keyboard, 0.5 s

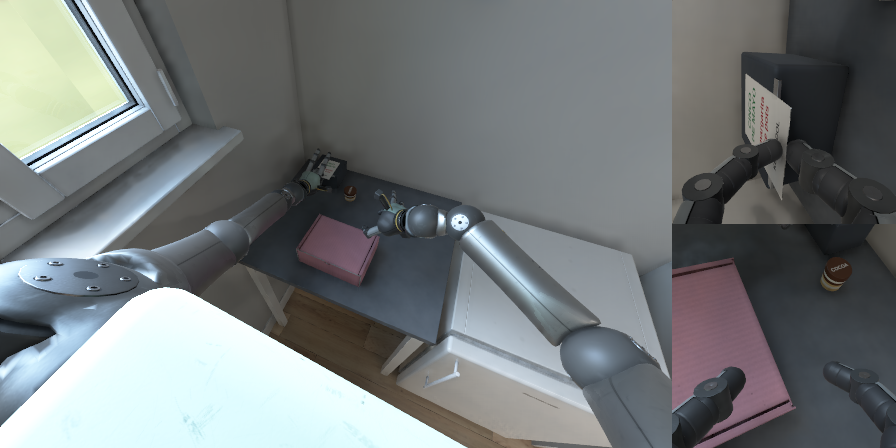R 115 616 491, -36 72 59, 70 -21 68, 55, tips 0 -37 145, 23 103 129, 0 36 147, -23 103 129. L -62 714 794, 36 43 83, -17 90 -39, 0, tips 0 10 146, 23 -101 131, 0 -8 148, -23 -103 129. Base. Head 26 52. Camera 783, 0 79 61, 100 0 0

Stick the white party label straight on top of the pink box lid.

L> r3 x1 thumb 0 -5 -2 index 0 12 10 middle 0 8 -4 ring 0 10 8
